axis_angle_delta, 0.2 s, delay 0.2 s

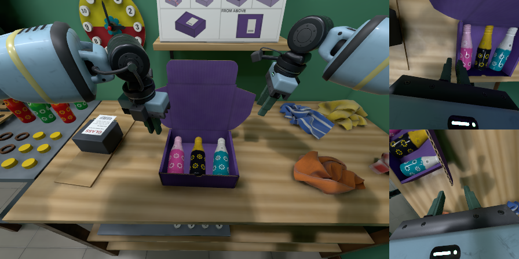R 622 -216 973, 9 18 -98, 98 -21 5, 46. L 544 118 946, 10 -5 -99, -22 -97 2, 13. Base. Head 0 43. Camera 218 0 1249, 73 0 -68, 0 -100 0

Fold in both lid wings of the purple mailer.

right position: 0.0 0.0 0.0
left position: 4.1 6.5 2.2; rotation: -0.17 -0.44 -0.88 12.5; gripper: 4.9
base: 0.0 0.0 0.0
head: -0.2 -0.1
